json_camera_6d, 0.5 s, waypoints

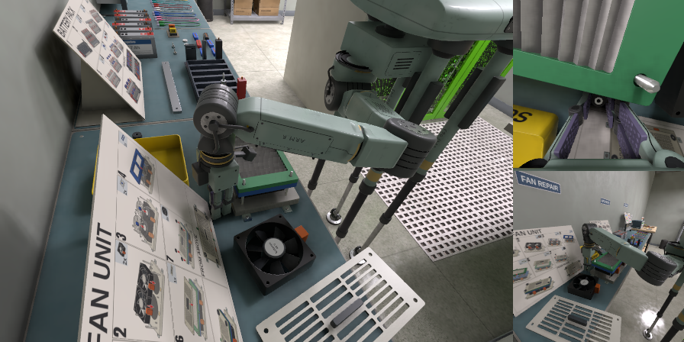R -89 76 615, -10 71 70, 54 63 -56, 24. Base. Camera 513, 9 -71 -70
{"arm": {"position": [-0.089, 0.076, 0.615], "rotation": [0.838, -0.320, 0.441, 0.536, 0.631, -0.561], "gripper": 0.024}, "base": [0.000, 0.000, 0.000]}

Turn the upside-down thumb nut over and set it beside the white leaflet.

{"arm": {"position": [-0.088, 0.005, 0.556], "rotation": [0.854, -0.301, 0.425, 0.511, 0.640, -0.574], "gripper": 0.015}, "base": [0.000, 0.000, 0.000]}
